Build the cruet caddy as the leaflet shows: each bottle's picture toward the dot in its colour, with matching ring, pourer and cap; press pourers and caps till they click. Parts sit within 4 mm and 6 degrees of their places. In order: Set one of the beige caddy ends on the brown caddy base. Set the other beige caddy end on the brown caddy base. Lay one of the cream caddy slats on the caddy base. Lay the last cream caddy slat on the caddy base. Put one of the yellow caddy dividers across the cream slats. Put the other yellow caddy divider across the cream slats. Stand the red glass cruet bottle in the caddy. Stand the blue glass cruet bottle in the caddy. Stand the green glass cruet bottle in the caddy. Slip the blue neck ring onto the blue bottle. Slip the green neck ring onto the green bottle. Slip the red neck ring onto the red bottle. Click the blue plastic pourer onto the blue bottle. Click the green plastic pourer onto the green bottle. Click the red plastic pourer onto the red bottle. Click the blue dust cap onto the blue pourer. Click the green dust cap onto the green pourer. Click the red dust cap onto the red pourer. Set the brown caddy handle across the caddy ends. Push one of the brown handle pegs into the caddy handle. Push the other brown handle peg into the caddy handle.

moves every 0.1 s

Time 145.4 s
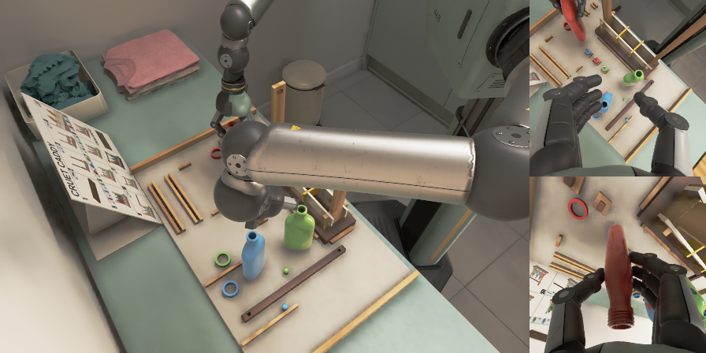C554 R478700426494597475598501478032t500476644i523524646m500526647r477525646e524606501 L500664350514583554597498477046t500533644i523469646m500469646r477468646e565585308

hold
hold
R502493500
R503488497500499500500
R505483490500495500500
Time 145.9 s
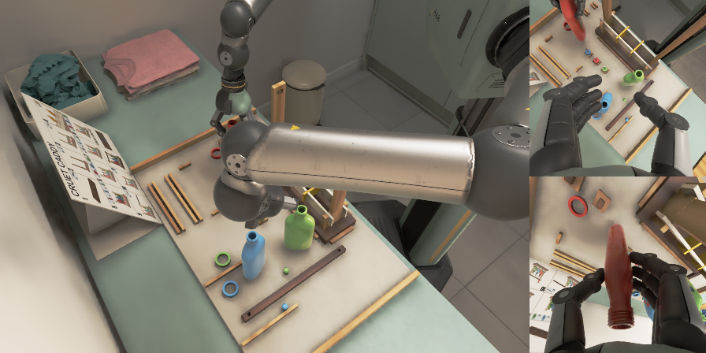C554 R478698425494597475598501479032t500476644i523524646m500526647r477525646e524605501 L500664350514583554597498477046t500533644i523469646m500469646r477468646e565585308

R508481480501492500500
R511480468501488500500
R515482459501484500500
R521485457501481500500
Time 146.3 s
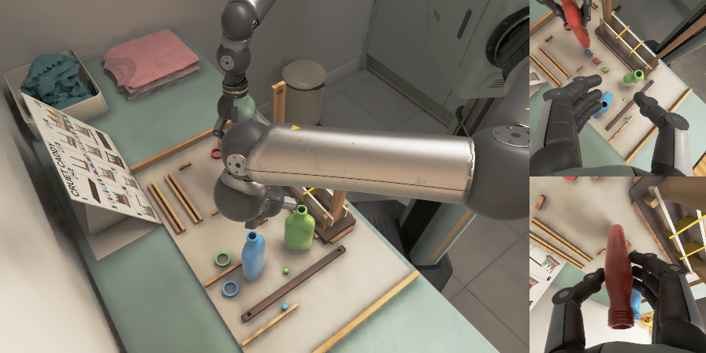C554 R483690409500597476600500501032t500476644i523524646m500526647r477525646e523600489 L500664350514583554597498477046t500533644i523469646m500469646r477468646e565585308

R527488462501481500500
R535491471501482500500e504490473
R543493479500483500500e503491485
R549494486499484499500
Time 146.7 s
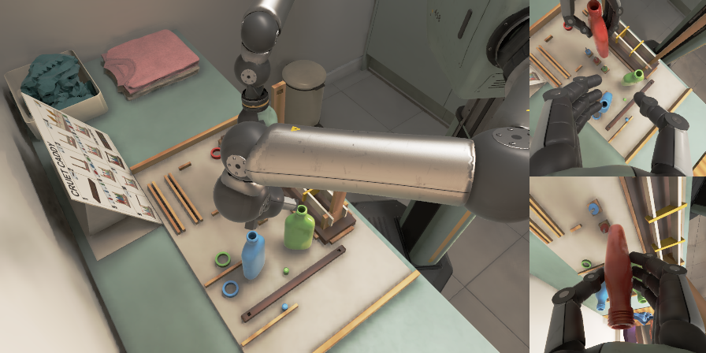C554 R500686397506597478596500528032t500476644i523524646m500526647r477525646e524596478 L500664350514583554597498477046t500533644i523469646m500469646r477468646e565584308

R554495491499485499500
R555495492500487499500
R556495491500488499500
R553496490499488499500
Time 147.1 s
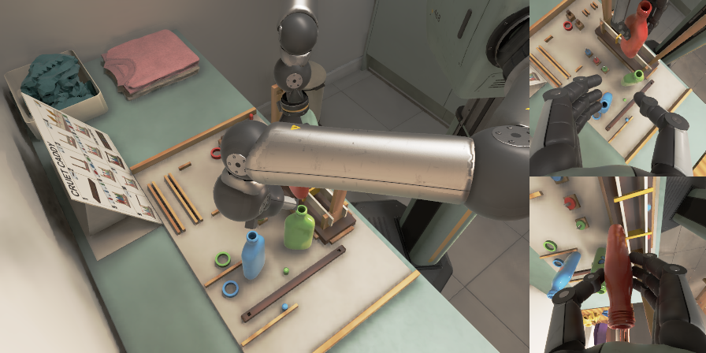C554 R523685392511597479589499546032t500476644i523524646m500526647r477525646e525595478 L500664350514583554597498477046t500533644i523469646m500469646r477468646e565585308

R548497491499490499500
R538499494499492499500
R527502497499494499500
R515503499500496499500
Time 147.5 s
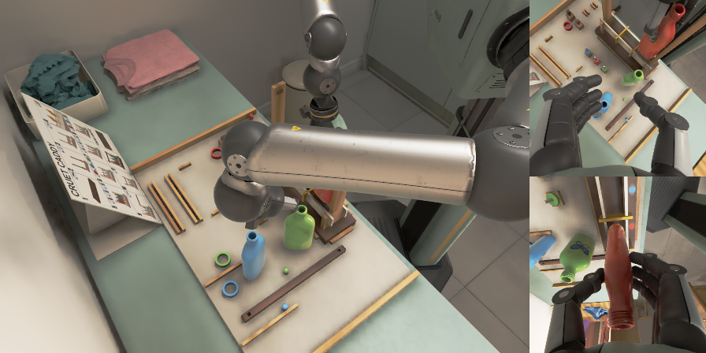C554 R538686389515597480583499556032t500476644i523524646m500526647r477525646e525596475 L500664350514583554597498477046t500533644i523469646m500469646r477468646e565585308

R506503500
hold
hold
hold
R500500502499500500500
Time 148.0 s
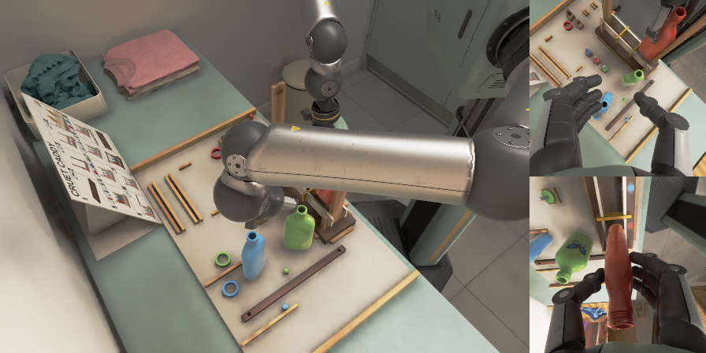C554 R538686389515597480582499557032t500476644i523524646m500526647r477525646e525597474 L500664350514583554597498477046t500533644i523469646m500469646r477468646e565585308

R499502502498501500500
R499505503
R499508503499501500500
R500512502
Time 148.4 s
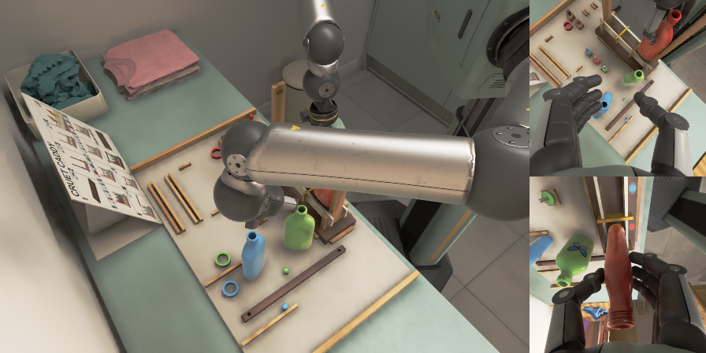C554 R537689389515596478583500556032t500476644i523524646m500526647r477525646e525599476 L500664350514583554597498477046t500533644i523469646m500469646r477468646e565585308

R501516501
R501520500
R501523501e501512495
R501520501e501509495
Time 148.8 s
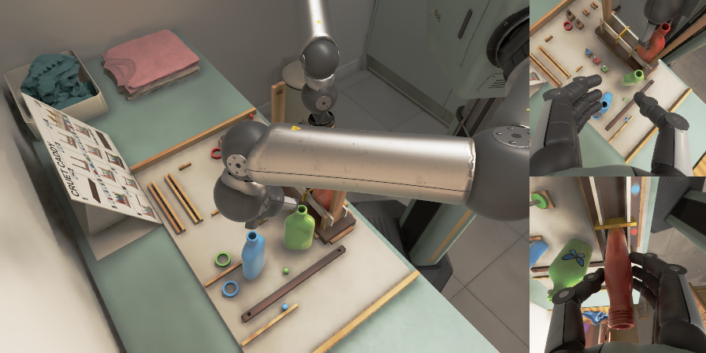C554 R537698389515596478583499556032t500476644i523524646m500526647r477524646e525604475 L500664350514583554597498477046t500533644i523469646m500469646r477468646e565584308

R501515502
R501509502
R500504501m500483494
hold
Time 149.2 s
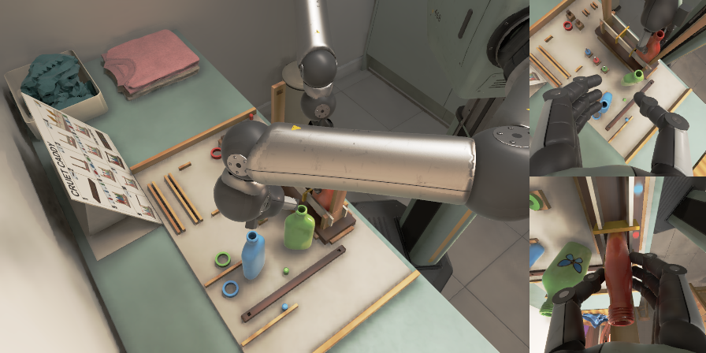C554 R537702389515596478583500556032t500476644i523524646m500526647r477524646e525606474 L500664350514583554597498477046t500533644i523469646m500469646r477468646e565584308

R501503503
hold
hold
R500501503t500519494i500490498m500487497r500489497 L500501501497501502500t500502500i500498500m500497500r500498500
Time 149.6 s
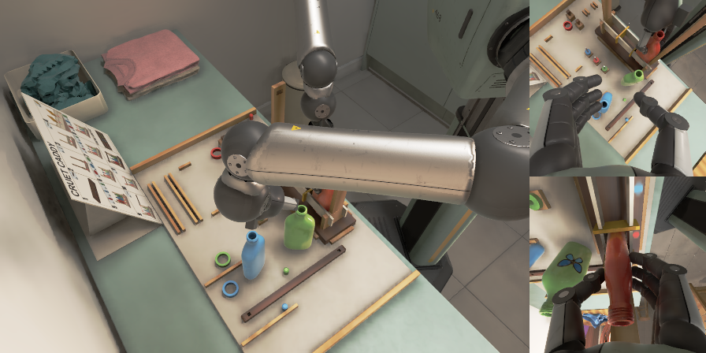C554 R537702389515596478583500556032t500476644i523524645m500526646r477524646e525606474 L500664350514583554597498477046t500533644i523469646m500469646r477468646e564585308

R501500503t500507498i500497499m500496499r500496499 L498504500494503504500t500505500i500495500m500495500r500496500
R501500503t500499500i500501500m500501500r500501500 L495509499489506506500r500496500
L494513499485509508500
Ri500501500m500501500r500501500 L492516498481511510500
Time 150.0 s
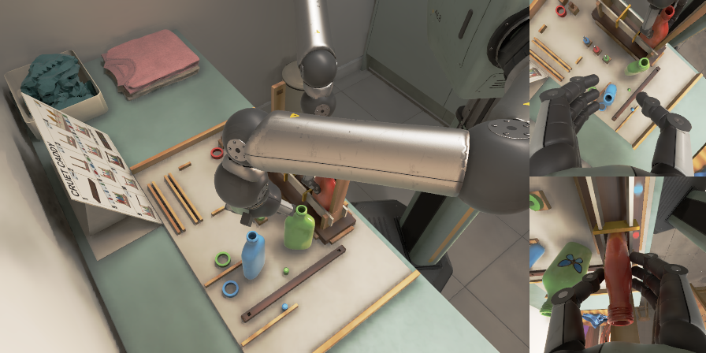C554 R537702389515596478583500556036t500474644i523525646m500527646r477525646e525606474 L498668349510591539595503469055t500537644i523464646m500465646r477465646e563583310

R501500502t500500499i500501500r500501500 L490519497478512510500
Rt500498500i500503500m500503500r500503500 L491521498479512509500
R501499501t500493500i500506500m500506500r500507500 L492520499482510507500
R501495501t500492501r500506500 L495519499487507505500
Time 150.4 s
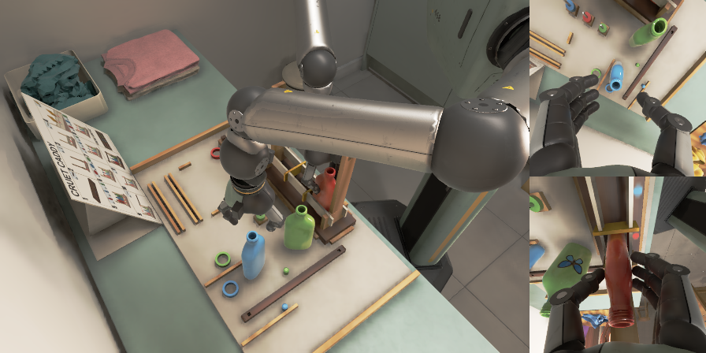C554 R537702389515596478583500556040t500472644i523528646m500530646r477529646e525606474 L493678347502600509588502452056t500538644i523464646m500464646r477464646e557581316

R502489501t500494501i500504501m500503500 L498515500492505503500e490501510
R502481501 L500511500496503502500
R501474501 L501506501498501501500
R502468501
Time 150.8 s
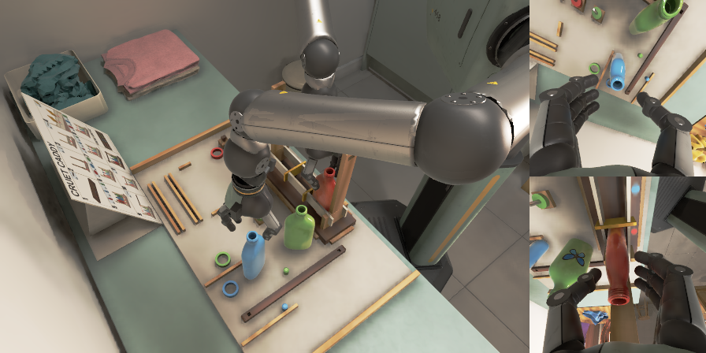C554 R537695389515596478583500556049t500466645i523532647m500533646r477533646e525602475 L493684347500600501586501448056t500538644i523464646m500464646r477464646e555582318

R501463501
R498462501 L501499501
R493464501
R482470501
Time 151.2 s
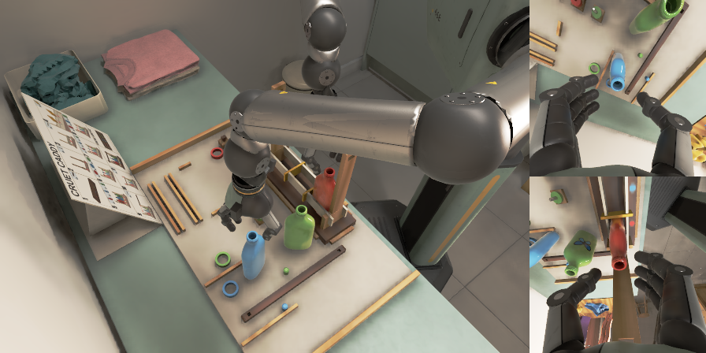C554 R536679389515596478583500555049t500466645i523532647m500533646r477533646e525593477 L492684347500600501586501448056t500538644i523464646m500464646r477464646e555582318

R471479501
R459490503
R449499506
R446505511500500501500
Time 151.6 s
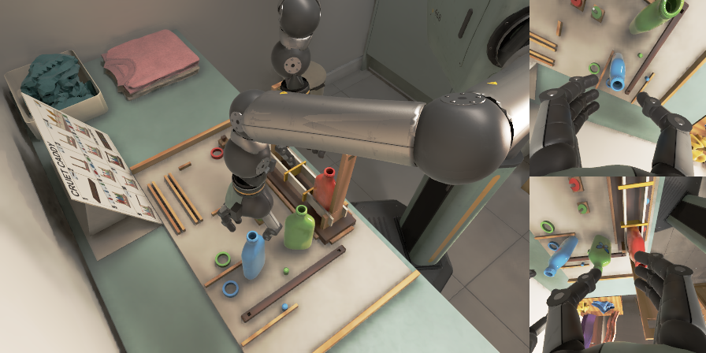C554 R518674390515596478583499555049t500466645i523532647m500533646r477533646e525589477 L492684347500600501586501448056t500538644i523464646m500464646r477464646e555582318

R447508516501500502500
R450511523
R454513529501500502500
R460516535502500503500
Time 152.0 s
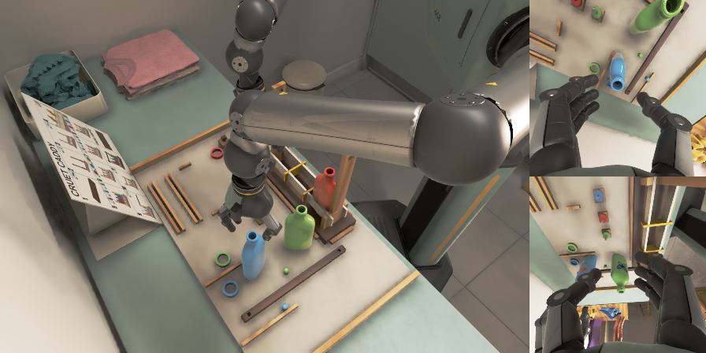C554 R496679400514597480583500556049t500466645i523532647m500533646r477533646e525590476 L492684347500600501586501448056t500538644i523464646m500464646r477464646e555582318

R466518539504500503500
R474521544505500504500
R480522548506500505500
R485523551507500505500
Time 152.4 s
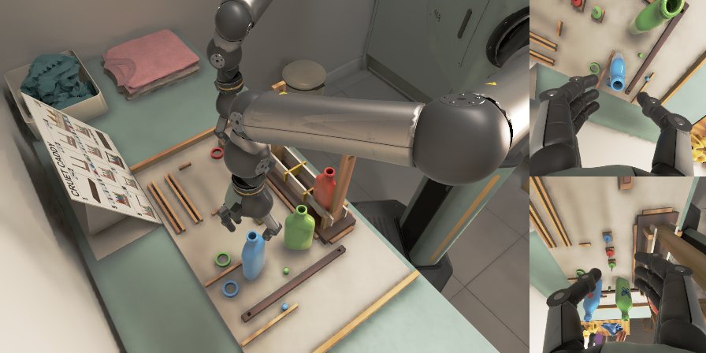C554 R484687416510598486583500556049t500466645i523532647m500533646r477533646e524593482 L492684347500600501586501448056t500538644i523464646m500464646r477464646e555582318

R487523551507501506500e498502519
R487522550506501506500e498504520
R487520547506500505500
R489518539505500503500
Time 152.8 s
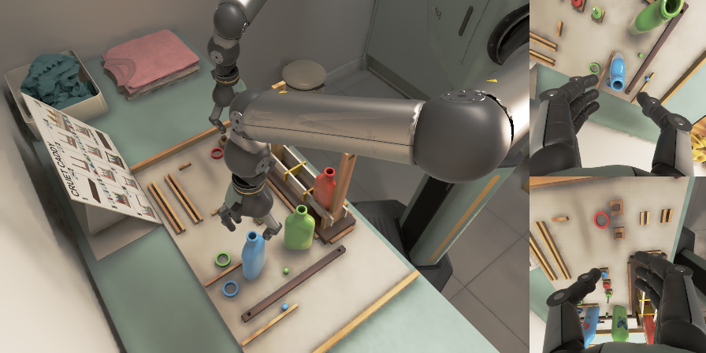C554 R477698440501600497583501556049t500466645i523532647m500533646r477533646e523594491 L492684347500600501586501448056t500538644i523464646m500464646r477464646e554581318

R491514529504500502500
R493507519502500502500
R497503510
hold
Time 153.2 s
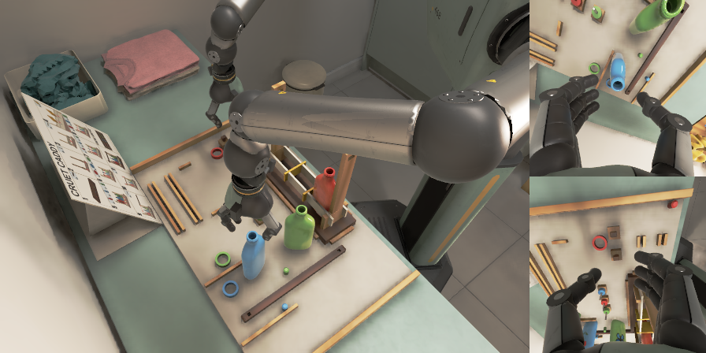C554 R473703449499600500583501556049t500466645i523532647m500533646r477533646e523596494 L492684347500600501586501448056t500538644i523464646m500464646r477464646e554582318

hold
R501499501
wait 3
L501499502
hold
